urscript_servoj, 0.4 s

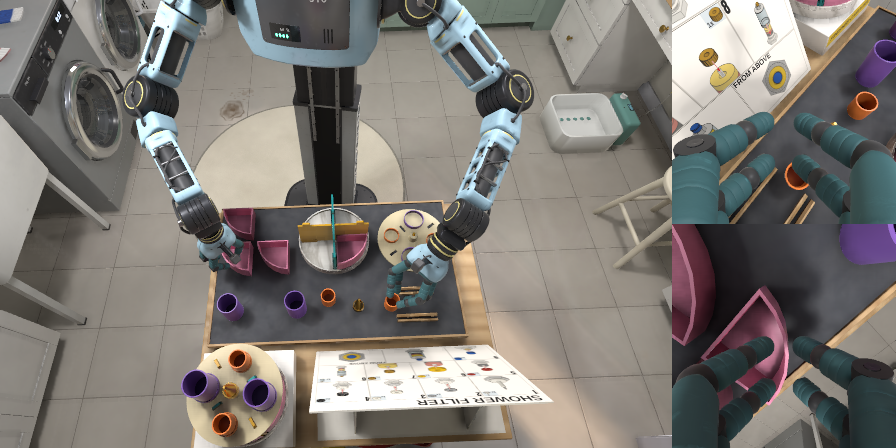R joints 49 26 -64 73 54 -84 75, 518 -156 84, 0 0 -100, 82 -58 0, 13, tips 19 -15 131, 19 14 131, -19 15 131, -19 -15 131. L joints 27 54 -37 87 82 -43 57, 584 280 167, 54 -46 -71, -64 -77 0, 14, tips 18 15 131, 19 -15 131, -19 -15 131, -19 15 131. Torso joints 881. Base. Camera 886 197 1034, -47 -8 -88, -15 99 -1
servoj([0.8475, 0.4524, -1.1110, 1.2712, 0.9355, -1.4634, 1.3166]) # right
rq_move(226) # right
set_thumb([0.019, -0.015, 0.131]) # right
set_index([0.019, 0.014, 0.131]) # right
set_middle([-0.019, 0.015, 0.131]) # right
set_ring([-0.019, -0.015, 0.131]) # right
servoj([0.4702, 0.9511, -0.6502, 1.5166, 1.4259, -0.7570, 0.9960]) # left
rq_move(224) # left
set_thumb([0.018, 0.015, 0.131]) # left
set_index([0.019, -0.015, 0.131]) # left
set_middle([-0.019, -0.015, 0.131]) # left
set_ring([-0.019, 0.015, 0.131]) # left
set_torso([0.881])
set_base([0.000, 0.000, 0.0000])

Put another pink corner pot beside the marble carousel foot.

servoj([0.8144, 0.4143, -1.1213, 1.1770, 0.9064, -1.3896, 1.3057]) # right
rq_move(225) # right
set_ring([-0.019, 0.014, 0.131]) # left
set_base([0.000, 0.000, -0.0002])
